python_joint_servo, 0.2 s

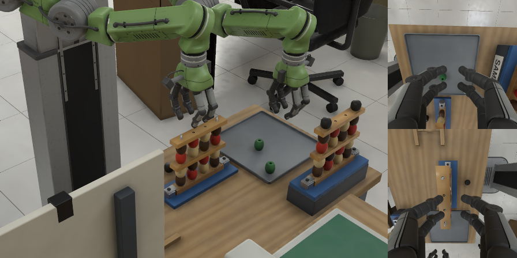R joints -28 -20 81 44 133 131 -21, 451 -2 204, 1 1 -100, -100 -3 -1, 33, tips 18 -25 146, 18 24 147, -18 25 147, -18 -24 146. L joints 12 0 39 65 47 -131 -145, 510 293 130, 0 0 -100, 100 1 0, 22, tips 19 19 147, 18 -19 146, -18 -19 147, -18 19 146. Torso joints 835. Base. Camera 1361 -853 1019, -60 57 -57, 67 74 3
right.servo_j([-0.484, -0.343, 1.407, 0.766, 2.313, 2.283, -0.372])
right.gripper.move(0.033)
right.move_thumb(0.018, -0.025, 0.146)
right.move_index(0.018, 0.024, 0.147)
right.move_middle(-0.018, 0.025, 0.147)
right.move_ring(-0.018, -0.024, 0.146)
left.servo_j([0.217, -0.007, 0.683, 1.138, 0.828, -2.282, -2.524])
left.gripper.move(0.022)
left.move_thumb(0.019, 0.019, 0.147)
left.move_index(0.018, -0.019, 0.146)
left.move_middle(-0.018, -0.019, 0.147)
left.move_ring(-0.018, 0.019, 0.146)
torso.move(0.835)
base.move(0.000, 0.000, 0.000)

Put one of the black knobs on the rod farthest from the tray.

right.servo_j([-0.515, -0.566, 1.493, 0.910, 2.288, 2.318, -0.357])
left.servo_j([0.217, -0.007, 0.683, 1.139, 0.828, -2.282, -2.524])
left.gripper.move(0.021)
left.move_thumb(0.019, 0.018, 0.147)
left.move_index(0.018, -0.018, 0.146)
left.move_middle(-0.018, -0.019, 0.146)
left.move_ring(-0.018, 0.018, 0.146)
